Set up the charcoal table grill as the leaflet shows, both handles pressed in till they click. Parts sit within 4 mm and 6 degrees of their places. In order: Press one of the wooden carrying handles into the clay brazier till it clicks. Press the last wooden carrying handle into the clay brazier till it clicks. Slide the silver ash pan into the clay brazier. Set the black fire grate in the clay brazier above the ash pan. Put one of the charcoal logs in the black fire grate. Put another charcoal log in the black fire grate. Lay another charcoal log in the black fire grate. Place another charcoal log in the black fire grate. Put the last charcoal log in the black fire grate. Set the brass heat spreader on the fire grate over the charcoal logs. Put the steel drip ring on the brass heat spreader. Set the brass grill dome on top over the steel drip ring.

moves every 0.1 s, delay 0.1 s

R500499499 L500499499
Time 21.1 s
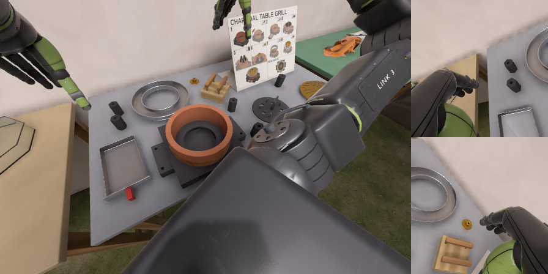C555 R518538374501600500426501568096t515488623i521606624m504606625r487607622l472604602e590526321 L432544308500600500574500433096t515512623i521394624m504394625r487393622l472396602e402507231 E452555

R500496499 L500496499
R499489499e500491500 L500490498e501491501
R499481498e500483500 L500482498e501482501
R499475498e500478500 L499475499e501478501
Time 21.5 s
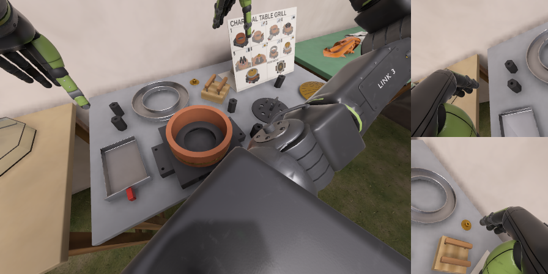C555 R518537374501600500426501568096t515488623i521606624m504606625r487607622l472604602e590526321 L432543308500600500574500433096t515512623i521394624m504394625r487393622l472396602e402507231 E452555

R499474499e499478500 L499475499e502478501
R500477499e500480500 L500478499e501479501
R500481499e501483500 L500482499e500480501
R500488499e502488501 L500488498e499485501
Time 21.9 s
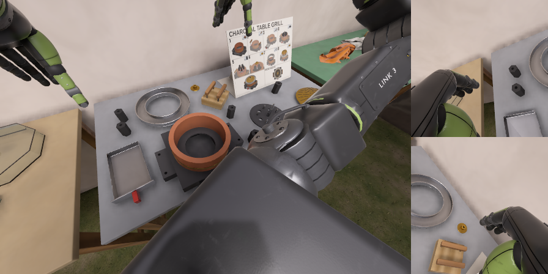C555 R518537374501600500426501568096t515488623i521606624m504606625r487607622l472604602e590525321 L432542308500600500574500433096t515512623i521394624m504394625r487393622l472396602e403507231 E452555

hold
hold
hold
hold
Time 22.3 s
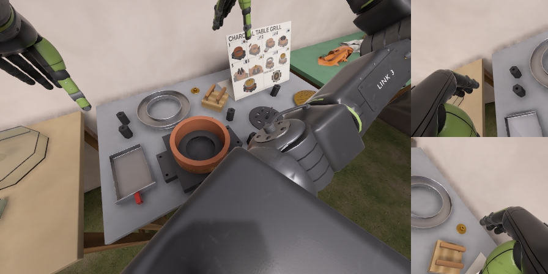C555 R518538374501600500426501568096t515488623i521606624m504606625r487607622l472604602e590526321 L432544308500600500574500433096t515512623i521394624m504394625r487393622l472396602e402507231 E452555

hold
hold
R499501499500500501500 L500499499
R498505501499499502500
R497510503497498503500
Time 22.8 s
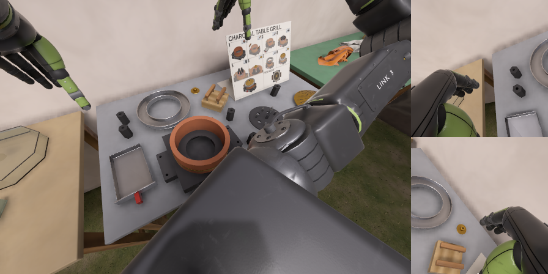C555 R518539375499600499426500567096t515488623i521606624m504606625r487607622l472604602e590528322 L432543308500600500574500433096t515512623i521394624m504394625r487393622l472396602e402507231 E452555

R494515504496497504500e498518510
R489520504496496505500e496523513
R483523504495495505500e493527516
R476524503495493505500e489529519
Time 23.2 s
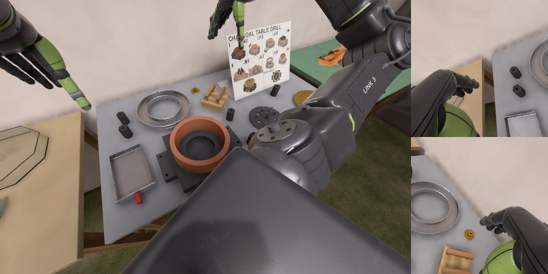C555 R513549377492599492422499563096t515488623i521606624m504606625r487607622l472604602e588538327 L432544308500600500574500433096t515512623i521394624m504394625r487393622l472396602e402507231 E452555

R469525501496491505500e485528521
R461523497497489505500e479524521
R454520493497488504500e474522523
R450516489499486503500e469516524 Le502498502
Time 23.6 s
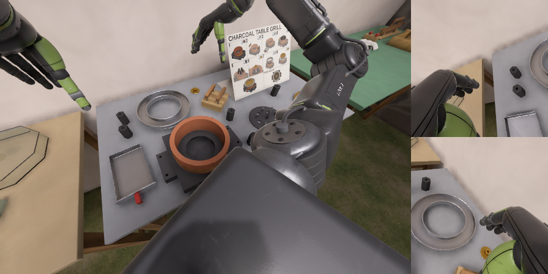C555 R496560376487598484413497549096t515488623i521606624m504606625r487607622l472604602e579549337 L432544308500600500574500433096t515512623i521394624m504394625r487393622l472396602e402507231 E452555

R447512485501485501500e467508522 Le502499501
R446506481503485500500e464502522
R449503478505485499500e464497518 Le501500501
R453501477506486498500e465492515 Le501501502
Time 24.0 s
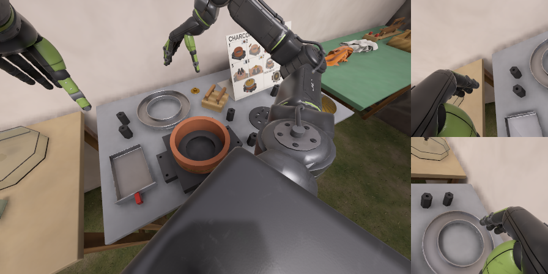C555 R472564369491598485404496527096t515488623i521606624m504606625r487607622l472604602e563551347 L432544308500600500574500433096t515512623i521394624m504394625r487393622l472396602e403507230 E452555

R459498478507488498500e468489511
R465496480507489498500e470487509
R471496481507490497500e476487506
R478496485506493498500e479487504
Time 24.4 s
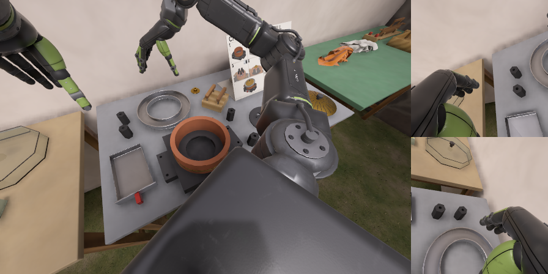C555 R456564361498600494400498510096t515488623i521606624m504606625r487607622l472604602e550545351 L433544308500600500574500433096t515512623i521394624m504394625r487393622l472396602e403507231 E452555

R484497488505495498500e486489502
R490497492504496499500e491492501
R496498496
hold
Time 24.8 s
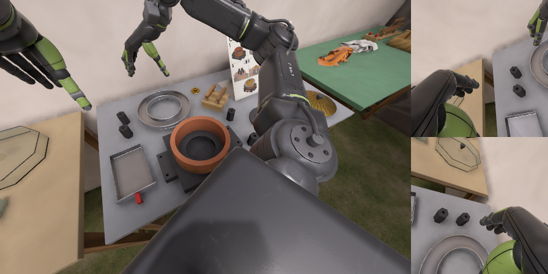C555 R451563358500600500400500504096t515488623i521606624m504606625r487607622l472604602e546541352 L433544308500600500574500433096t515512623i521394624m504394625r487393622l472396602e403507231 E452555

hold
hold
hold
R500497497
R500497496
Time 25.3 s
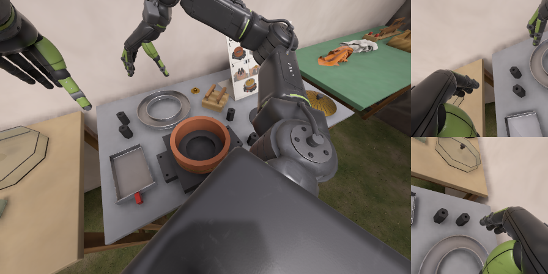C555 R451563358500600500400500504096t515488623i521606624m504606625r487607622l472604602e545541352 L433544308500600500574500433096t515512623i521394624m504394625r487393622l472396602e403507231 E452555

hold
hold
hold
B499497499
B497491496
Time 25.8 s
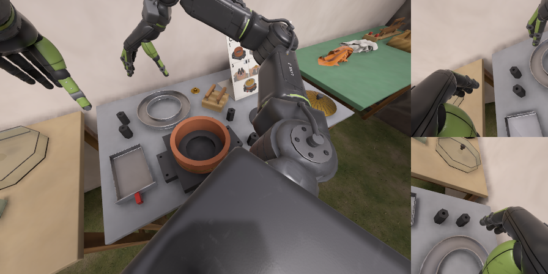C555 R451562358500600500400500504096t515488623i521606624m504606625r487607622l472604602e546541352 L433544308500600500574500433096t515512623i521394624m504394625r487393622l472396602e403507231 E452555

B495484492
B493477488
R504499501500500500500 B491470485
B489464483
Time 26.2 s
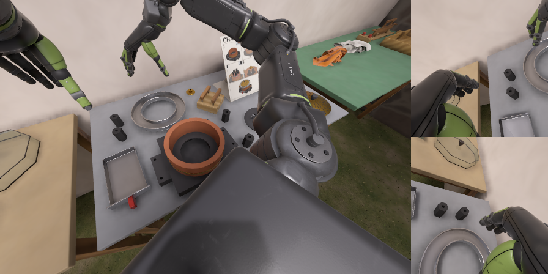C555 R452562358500600500400500504096t515488623i521606624m504606625r487607622l472604602e549541353 L433544308501600500574500433096t515512623i521394624m504394625r487393622l472396602e406507233 E452555

B487459480
B486454477
B485450475
B483446474
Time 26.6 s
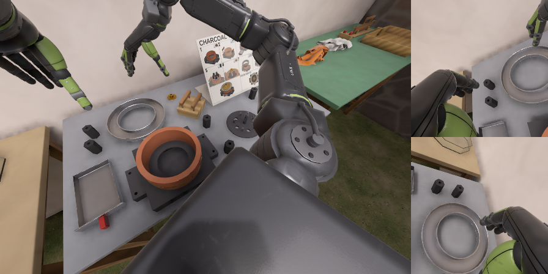C555 R452562358500600500400500504096t515488623i521606624m504606625r487607622l472604602e550541353 L433544308500600500574500433096t515512623i521394624m504394625r487393622l472396602e406507234 E452555

B482444473
B482443472
B482442471
B481442471
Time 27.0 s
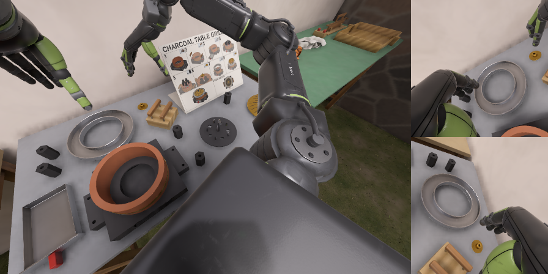C555 R452562358500600500400500504096t515488623i521606624m504606625r487607622l472604602e550541353 L433544308500600500574500433096t515512623i521394624m504394625r487393622l472396602e406507234 E452555

B482443472
B483445473
B484448474
B485452476
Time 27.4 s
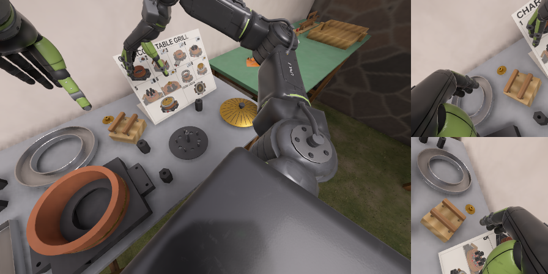C555 R451562357500600500400500504096t515488623i521606624m504606625r487607622l472604602e548541352 L433544308500600500574500433096t515512623i521394624m504394625r487393622l472396602e405507233 E452555

B486455478
B488461481
B489466484
B491473487
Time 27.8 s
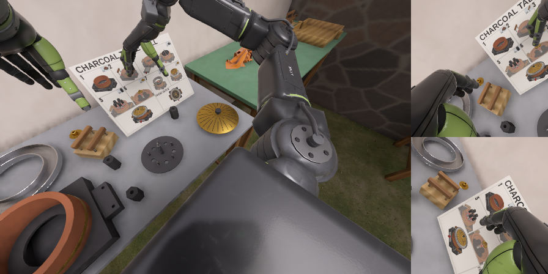C555 R451562357500600500400500504096t515488623i521606624m504606625r487607622l472604602e546541352 L432544308500600500574500433096t515512623i521394624m504394625r487393622l472396602e403507231 E452555

B494480490
B496487493
R498499498 B498493497
hold
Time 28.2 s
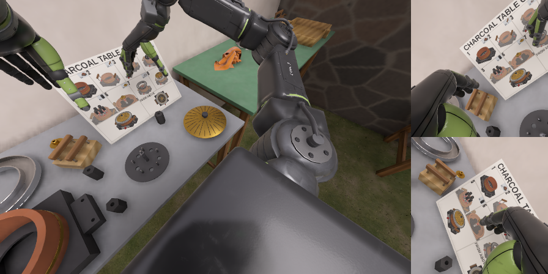C555 R450562357500600500400500504096t515488623i521606624m504606625r487607622l472604602e544541351 L432544308500600500574500433096t515512623i521394624m504394625r487393622l472396602e402507230 E452555

hold
hold
hold
hold
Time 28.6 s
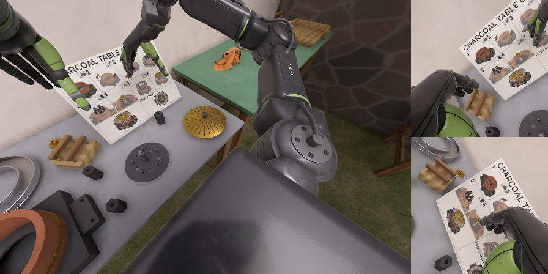C555 R451562358500600500400500504096t515488623i521606624m504606625r487607622l472604602e546541352 L433544308500600500574500433096t515512623i521394624m504394625r487393622l472396602e403507231 E452555

hold
hold
hold
hold
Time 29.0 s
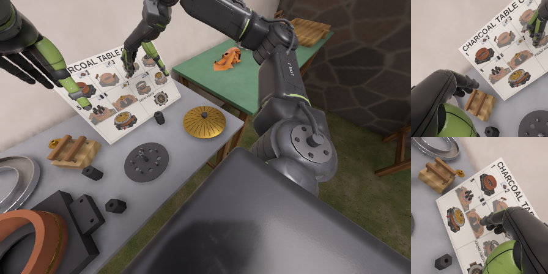C555 R451563358500600500400500504096t515488623i521606624m504606625r487607622l472604602e545541352 L433544308500600500574500433096t515512623i521394624m504394625r487393622l472396602e403507231 E452555

hold
E510499
E533497
E564494
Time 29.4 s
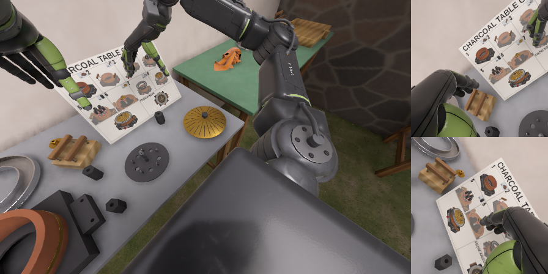C555 R454563359500600500400500506096t515488623i521606624m504606625r487607622l472604602e548541351 L434544310500600500573500431096t515512623i521394624m504394625r487393622l472396602e403507233 E453555

E596491
E623488
E641486
E648486
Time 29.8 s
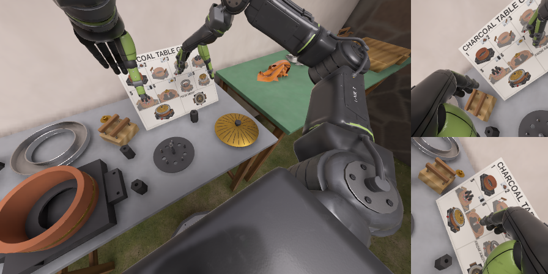C553 R511563365500600500412500547096t515488623i521606624m504606625r487607622l472604602e593542319 L473545328500600500538500407096t515512623i521394624m504394625r487393622l472396602e412508271 E478552

E643486
E627488
E601490
E568494
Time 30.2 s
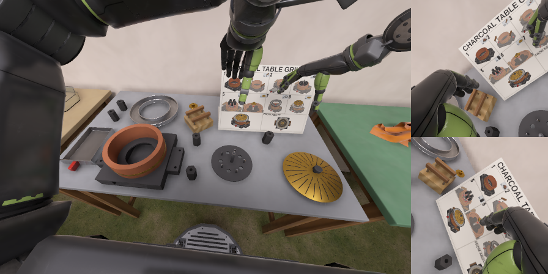C549 R586565332500600500454500589096t515488623i521606624m504606625r487607622l472604602e626543248 L533546324500600500478500403096t515512623i521394624m504394625r487393622l472396602e451509312 E513549

hold
hold
hold
hold
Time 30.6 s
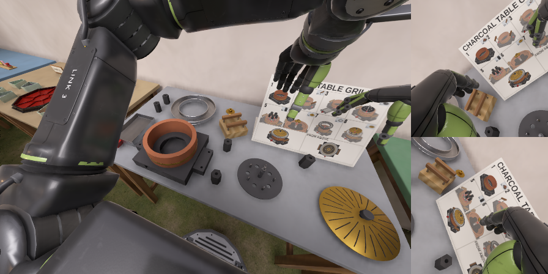C548 R602565315500600500470500595096t515488623i521606624m504606625r487607622l472604602e628544225 L549546317500600500461500408096t515512623i521394624m504394625r487393622l472396602e466509319 E523548

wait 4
Li501500500r500508501l500501501
Li502500500m501500500r500538496l502520507
Lm502500500r502563471l505552499
Li502500500r502554450l507563471
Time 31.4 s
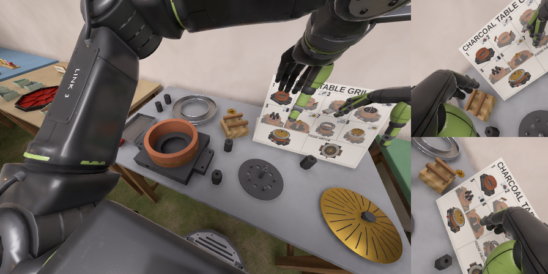C548 R602565315500600500471500596096t515488623i521606624m504606625r487607622l472604602e627544224 L549546316500600500461500408096t515512623i522395624m504394625r487418621l473407607e467509319 E523548

Lr503528451l505543452
Ll502514460
Ll500500484
Lr500499497l501500498
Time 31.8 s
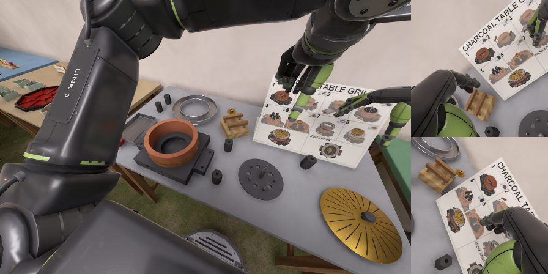C548 R602565315500600500471500596096t515488623i521606624m504606625r487607622l472604602e628544224 L549546316500600500461500408096t515512623i524395624m506394625r490460568l478462563e467509319 E523548

Lr500500498l501500498
Ri501500500r500492501l500499501 Lr500500499
Ri502500500m501500500r500462496l502480507
Rm502500500r502437471l505448498
Ri502500500m502500500r502446450l507437471 Ll500500499
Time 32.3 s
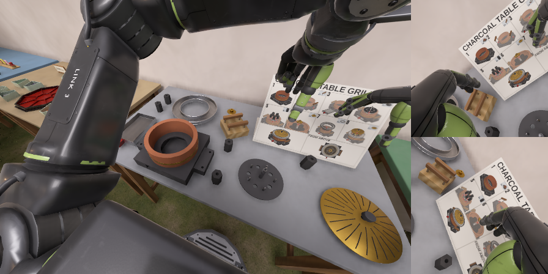C548 R602565315500600500471500596096t515488623i522605624m504606625r487582621l473593607e628544224 L549546316500600500461500408096t515512623i524395624m506394625r490460566l479461561e467509319 E523548

Rr502472451l505458452
Rr501495472
Rl500500482
Rr500501497
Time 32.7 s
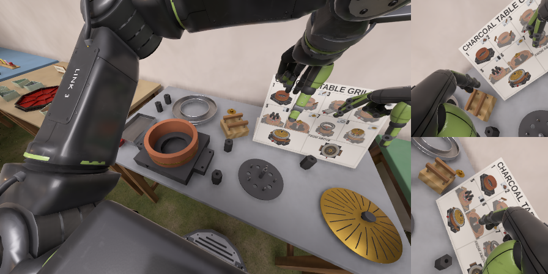C548 R602565315500600500471500596096t515488623i524605624m506606625r490540568l478539563e627544224 L549546316500600500461500408096t515512623i524395624m506394625r490460566l479461560e467509319 E523548

Rr500500498l501500498 L498501502500499500500t500489501i500515501m500512500
L496505507501498500500t500488501
L494511515501496499500t500487501i500513500m500512500
L492517524502493499500t500488500i500510500m500512500
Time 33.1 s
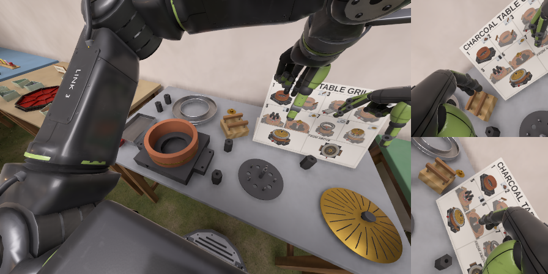C548 R602565315500600500471500596096t515488623i524605624m506606625r490540566l479539560e627544225 L549548319500600500463500407080t515502624i524409626m506404625r490460566l479461560e465511321 E523548

L490522532502491499500t500487500i500512500m500512500
L490525536502490499500t500488500i500512500m500512500
L489526537503490499500t500489500i500510500m500512500
L489526537503490499500t500492500i500505500m500505500
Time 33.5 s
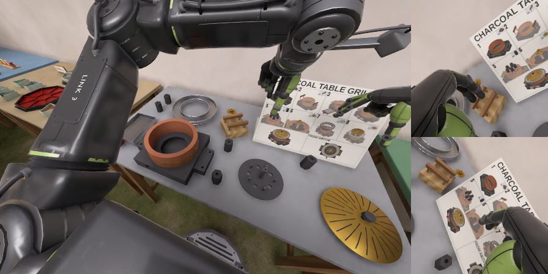C548 R602565315500600500471500596096t515488623i524605624m506606625r490540566l479539560e628544224 L546559334501600503476504403053t515488624i524422625m506418625r490460566l479461560e462518325 E523548

L489526537503490500500t500498500m500505500e495513507
L489526538503490500500t500497500e497513506
L489526538504490499500i500503500r500500499e498516507
L489527538503490499500t501489498i499506499m500506498r500500498l500499498e500518507
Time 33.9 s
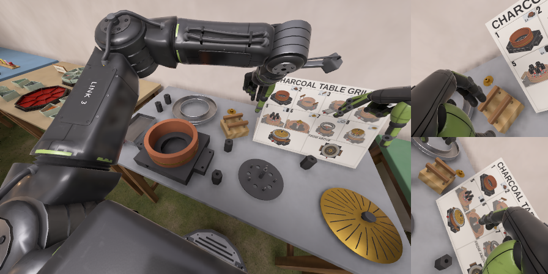C548 R602565315500600500471500596096t515488623i524605624m506606625r490540566l479539560e628544224 L541571351501600508491508401042t515482624i524425626m506425625r490460566l479461560e460524328 E523548

L489526538503489500500t500499500i500500499m500501500r500499500l500499500e503516505
L489526537503489500500i500498500r500500501e505517505
L490527536504490500500l500500501e506519505
L490528536504490500500e508517503
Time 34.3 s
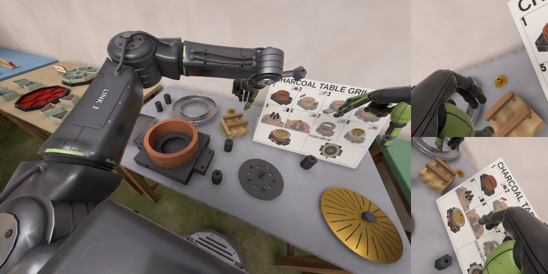C548 R602565315500600500471500596096t515488623i524605624m506606625r490540566l479539560e628544224 L537583368499599512508512401038t515479624i524427625m506426625r490460566l479460559e462532330 E523548

L491529534503490500500
L491527530503491500500
L493524522503493500500
L496518512502495500500
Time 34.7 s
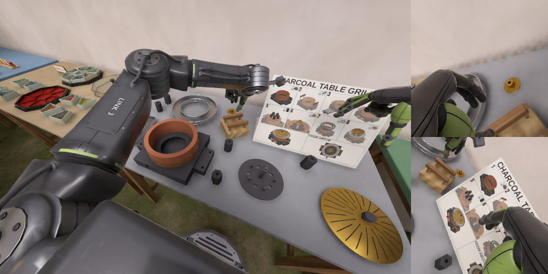C548 R602565315500600500471500596096t515488623i524605624m506606625r490540566l479539560e628544224 L533596383496599516521516404040t515480624i524426625m506426625r490460566l479461560e466540331 E523548

L497510505501497500500
L498503501
hold
hold
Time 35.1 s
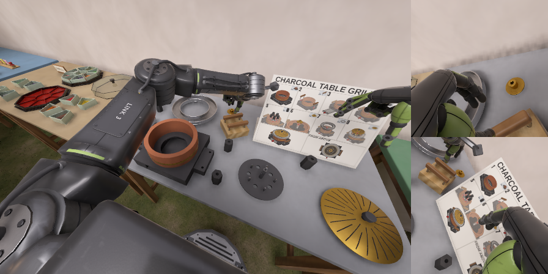C548 R602565315500600500471500596096t515488623i524605624m506606625r490540566l479539560e628544224 L533600385496598517525518405040t515480624i524426625m506426625r490460566l479461560e467542331 E523548

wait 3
L498498499
hold
L498498499
L498498499
hold
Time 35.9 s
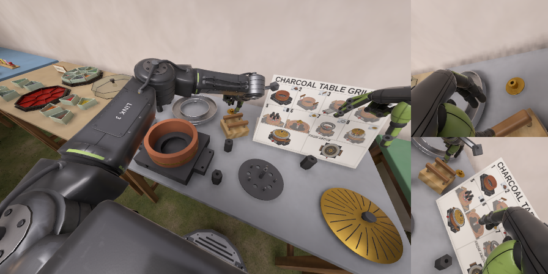C548 R602565315500600500471500596096t515488623i524605624m506606625r490540566l479539560e628544224 L533600385496598517525518405040t515480624i524426625m506426625r490460566l479461560e467541331 E523548

L499500499
L501505497
L503511495500501500500
L502517496
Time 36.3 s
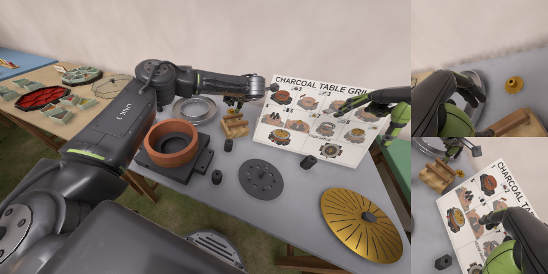C548 R602565315500600500471500596096t515488623i524605624m506606625r490540566l479539560e628544224 L534603384496598517524518405040t515480624i524426625m506426625r490460566l479461560e468543331 E523548

L499520498t500493500i500506500m500506500
L498518499t500487500i500512500m500512500
L499513499t500487500i500512500m500512500e503504499
L499506499t500495499i500502499m500502499e503501499
